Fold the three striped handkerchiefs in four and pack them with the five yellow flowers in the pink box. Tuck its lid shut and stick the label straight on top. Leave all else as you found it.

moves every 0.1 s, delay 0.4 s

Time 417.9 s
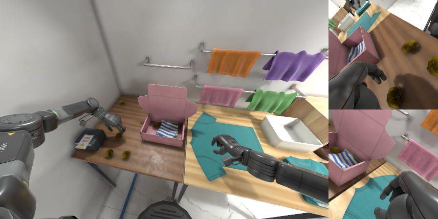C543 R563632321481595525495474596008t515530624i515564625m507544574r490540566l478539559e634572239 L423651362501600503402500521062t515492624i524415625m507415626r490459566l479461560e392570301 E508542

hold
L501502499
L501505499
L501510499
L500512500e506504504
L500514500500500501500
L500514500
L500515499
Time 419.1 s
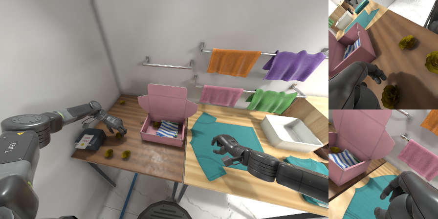C544 R563632321481595524495474596008t515530624i515564625m507544574r490540566l478539559e634572239 L423658362500600503402500521062t515492624i524415625m507415626r490459566l479461560e395573303 E508542

L500501499
hold
hold
Lt500493500i500506500m500506500
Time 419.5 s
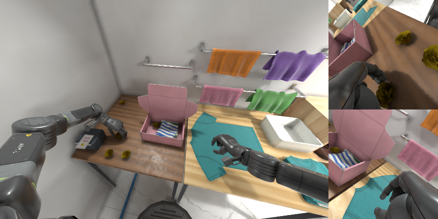C544 R563632321481595525495474596008t515530624i515564625m507544574r490540566l478539559e634572239 L423663362500600503402500521062t515492624i524415625m507415626r490459566l479461560e397576304 E508542

Lt500488500i500511500m500511500
Lt500488500i500512500m500511500
Lt500496500i500501500m500502499l500500499
Lt500495499i500501499m500502499r500500497l500500497
Lt500494499i500501499m500503499
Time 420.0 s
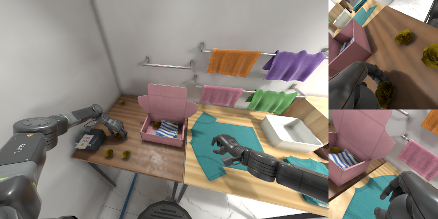C544 R563632321481595525495474596008t515530624i515564625m507544574r490540566l478539559e634572239 L423663362500600503402500521055t515489624i524418625m506418626r490459566l479461560e398576304 E508542

Lr500500497
Lr500500497l501499498
Li499502501l501499498
Lr500499498l500499498
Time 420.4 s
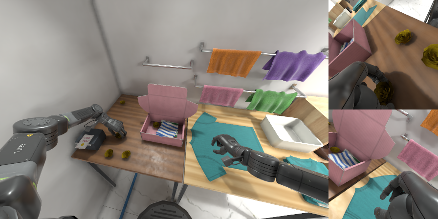C544 R563632321481595524495474596008t515530624i515564625m507544574r490540566l478539559e634572239 L423663362500600503402500521040t515480624i524425625m506424625r490459564l478460558e398576304 E508542

Li500502500r500499498l500500498
Lt500496500i500502500m500504500
L500497499
L500496499t500496500i500502500
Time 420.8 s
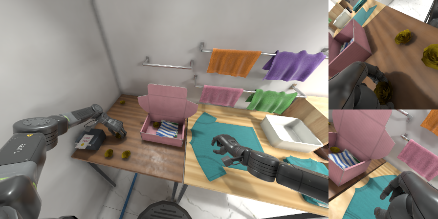C544 R563632321481595524495474596008t515530624i515564625m507544574r490540566l478539559e634572239 L423663362500600503402500521038t515479624i524426625m507425625r490459561l479460555e398576303 E508542

L500494500t500497500i500503500m500503500
L501493500t500499500m500502500
L501492500t500501500i500501500m500501500r500500501l500500501
L500492499m500499500r500500502l500500502
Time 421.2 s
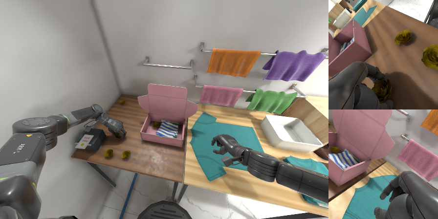C544 R563632321481595524495474596008t515530624i515564625m507544574r490540566l478539559e634572239 L423663362500600503402500521031t516475624i523428625m506429625r490459559l479460553e397576303 E508542

L499492499t499502500i500499500
L499492499500500499500r500501502l501501502
L500492499t500502500m500499500r500501502
L501492500r500501502l501501502
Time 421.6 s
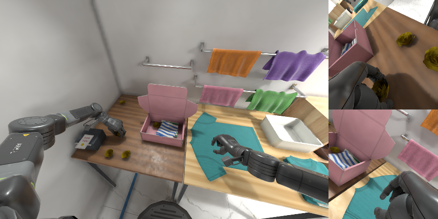C544 R563632321481595524495474596008t515530624i515564625m507544574r490540566l478539559e634572239 L424661362500600503402500521028t516474624i523431625m506431625r490459560l478460554e396575303 E508542

L501493500r500500502
Ll500500501
L500497499
Li500499500l500500501
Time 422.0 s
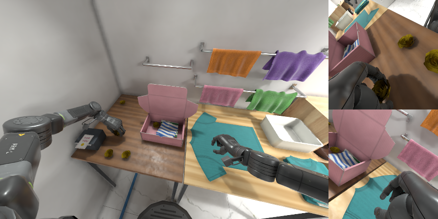C544 R563632321481595524495474596008t515530624i515564625m507544574r490540566l478539559e634572239 L423658362501600503402500521031t515476624i523430625m507430625r490460562l479461556e395574302 E508542

Lr500500501
hold
hold
L500494499
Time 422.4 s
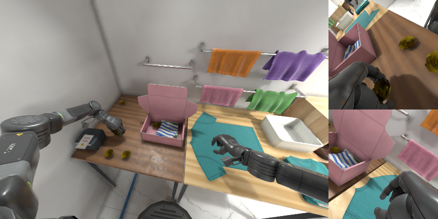C544 R563632321481595524495474596008t515530624i515564625m507544574r490540566l478539559e634572239 L423657362501600503402500521032t515476624i523430625m507429625r490459564l479461558e394573302 E508542

L500489499
L501482499
L502479499e494486499
L502477499501501500500
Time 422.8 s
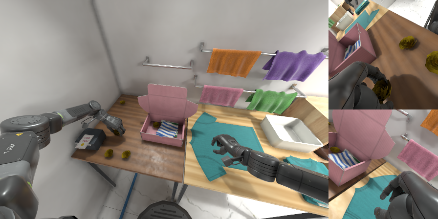C544 R563632321481595524495474596008t515530624i515564625m507544574r490540566l478539559e634572239 L423657362501600503402500521032t515476624i523429625m507429625r490459565l479461558e394573302 E508542

L503477499
L506477499
L510476499
L514478499
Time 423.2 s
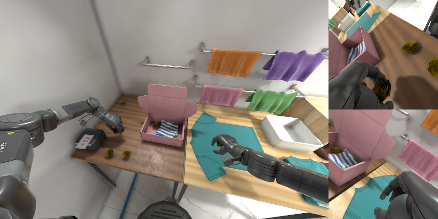C544 R563632321481595525495474596008t515530624i515564625m507544574r490540566l478539559e634572239 L424650362501600503402500521032t515476624i523429625m507429625r490459565l479461558e392569301 E508542

L518480499
L520484500
L520489499
L520493500501500501500e503492503
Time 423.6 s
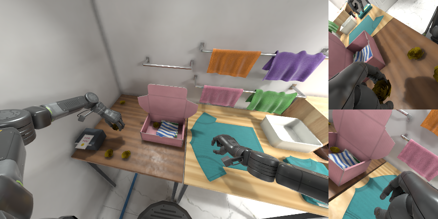C543 R563632321481595524495474596008t515530624i515564625m507544574r490540566l478539559e634572239 L427641362501600504402500522032t515476624i523429625m507429625r490459565l479461558e389564300 E508542

L522494501
L523495501501500501500
L524496502502500501500
L525496502
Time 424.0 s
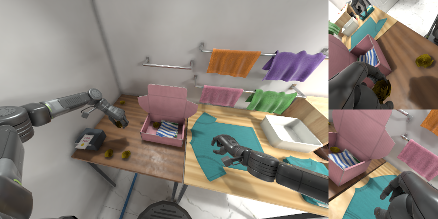C543 R563632321481595524495474596008t515530624i515564625m507544574r490540566l478539559e634572239 L434636362501600504402500522032t515476624i523429625m507429625r490459565l479461558e389562300 E508542

L526496502502500501500
L526496502
L525496503502500501500
L526497503e512496510
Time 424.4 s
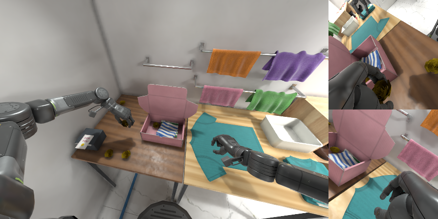C543 R563632321481595524495474596008t515530624i515564625m507544574r490540566l478539559e634572239 L443635363499600506402498522032t515476624i523429625m507429625r490459565l479461558e391560302 E508542

L526498503502500501500
L525498503
L525499503502500501500
L525500503
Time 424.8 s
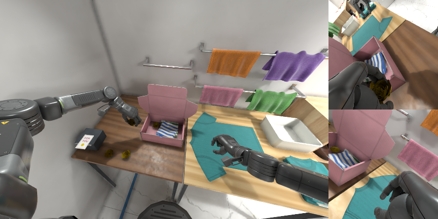C543 R563632321481595524495474596008t515530624i515564625m507544574r490540566l478539559e634572239 L453634364498600508402496522032t515476624i523429625m507429625r490459565l479461558e395559305 E508542

L527501503501500501500
L528503504501500501500e520501512
L530505504e522500512
L527506503501500501500
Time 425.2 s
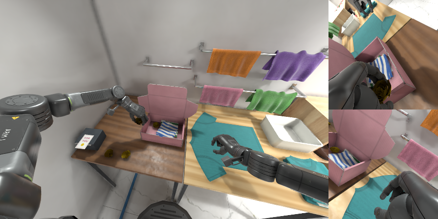C544 R563632321481595525495474596008t515530624i515564625m507544574r490540566l478539559e633572239 L463633365496599510403494522032t515476624i523429625m507429625r490459565l479461558e400558309 E508542

L524507503
L518509503502500501500
L512510502
L505512502
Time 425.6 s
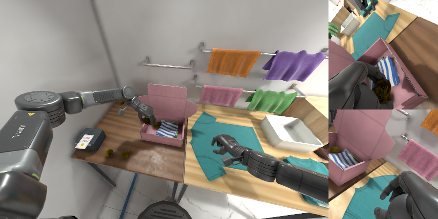C544 R563632321481595524495474596008t515530624i515564625m507544574r490540566l478539559e633572239 L475635367495599511403493522032t515476624i523429625m507429625r490459565l479461558e407559313 E508542

L501514501
L499518501
L500521500
L500524500e509513501
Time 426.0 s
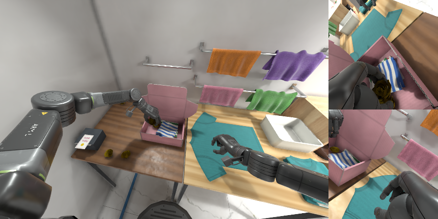C544 R563632321481595524495474596008t515530624i515564625m507544574r490540566l478539559e633572239 L481639368494599512403491521032t515476624i523429625m507429625r490459565l479461558e414560316 E508542

L500524500
L499521499
L499516499
L499508499
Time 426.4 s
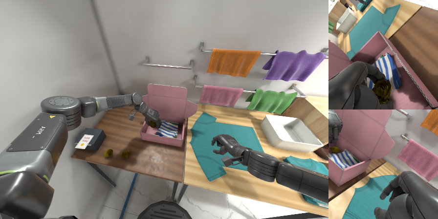C544 R563632321481595524495474596008t515530624i515564625m507544574r490540566l478539559e633572239 L482647369494599512403492521032t515476624i523429625m507429625r490459565l479461558e416565317 E508542

hold
hold
hold
hold
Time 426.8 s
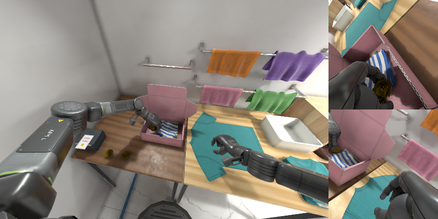C544 R563632321481595524495474596008t515530624i515564625m507544574r490540566l478539559e633572239 L481655369494599512403491521032t515476624i523429625m507429625r490459565l479461558e419571317 E508542

hold
L499499499
L498499499
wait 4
L500501500
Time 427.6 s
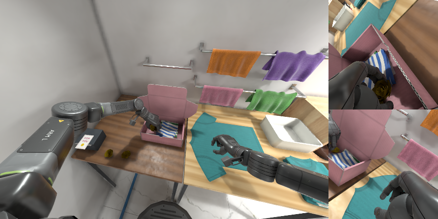C543 R563632321481595524495474596008t515530624i515564625m507544574r490540566l478539559e633572239 L481655369494599513403491521032t515476624i523429625m507429625r490459565l479461558e419571316 E508542

L500503500
L500505499
L499505500500500501500
L499505500
L500505499
L500505499
